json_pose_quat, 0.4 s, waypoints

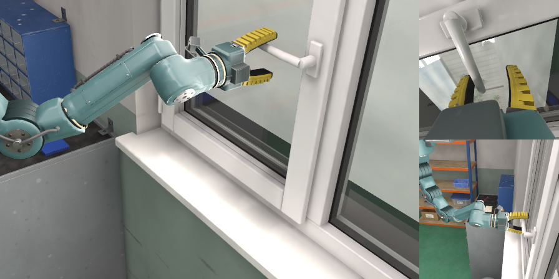R 641 -250 1448, 100 1 0, 0 0 -100, 67. Base. Camera -72 -939 1857, 54 65 -53, 79 -62 4
{"arm": {"position": [0.641, -0.250, 1.448], "rotation": [0.503, -0.504, 0.497, -0.496], "gripper": 0.067}, "base": [0.000, 0.000, 0.000]}

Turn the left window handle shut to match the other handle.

{"arm": {"position": [0.642, -0.251, 1.444]}}
